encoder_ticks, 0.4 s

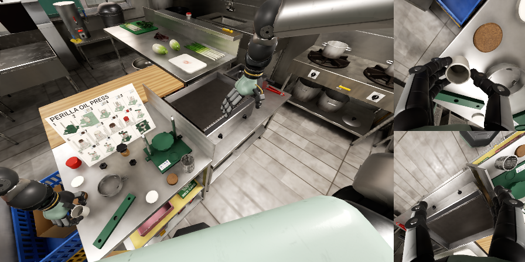R joints -42 138 42 107 -69 29 56, 514 -300 333, 0 0 -100, 0 100 0, 126, tips 0 -75 145, 23 74 147, 0 74 147, -23 74 147. L joints 90 80 -120 116 -63 -13 -79, 357 432 59, -1 1 -100, 93 -37 -1, 42, tips 0 28 144, 23 -22 146, 0 -31 147, -23 -22 145. Torso joints 856. Base. Camera 129 -17 727, 61 -15 -78, -24 -97 0
1572,3617,2528,3266,1263,2375,2681,126,0,-75,145,23,74,147,0,74,147,-23,74,147,3068,2960,681,3362,1334,1901,1146,42,0,28,144,23,-22,146,0,-31,147,-23,-22,145,856,0,0,2048

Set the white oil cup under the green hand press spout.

1572,3617,2528,3265,1263,2375,2681,126,0,-75,145,23,74,147,0,74,147,-23,74,147,3086,2974,697,3379,1298,1910,1155,27,0,15,140,23,-18,145,0,-16,143,-23,-20,145,856,0,0,2048
